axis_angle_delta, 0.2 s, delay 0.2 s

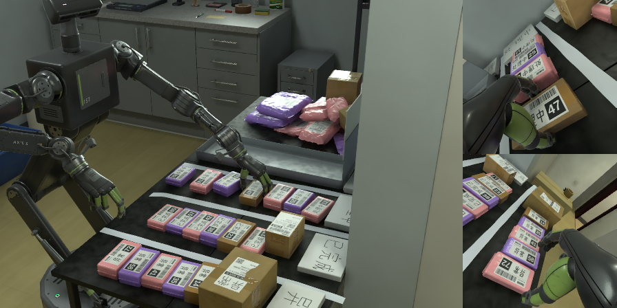R 440 -395 186, 8 1 -100, 100 2 8, 84, tips 15 -3 124, 24 96 125, 7 96 125, -10 40 66, -21 39 59. L 666 143 22, 7 1 -100, -100 -2 -7, 66, tips 14 -6 124, 23 -86 125, 7 -86 126, -10 -42 56, -22 -41 51. Base. Camera 1420 -1477 1073, -41 79 -45, 89 46 -2

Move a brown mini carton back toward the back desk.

right position: -0.1 0.0 0.0; gripper: 8.4; thumb: 0.0 0.0 0.0; index: 0.0 0.0 0.0; ring: 0.0 0.0 0.0; little: 0.0 0.0 0.0
left position: -0.5 0.1 4.5; rotation: 0.19 0.01 -0.98 0.4; gripper: 8.8; thumb: 0.1 0.9 0.0; index: 0.0 -1.0 0.0; middle: 0.0 -1.2 0.0; ring: 0.0 0.1 0.7; little: 0.0 0.1 0.4
base: 0.0 0.0 0.0
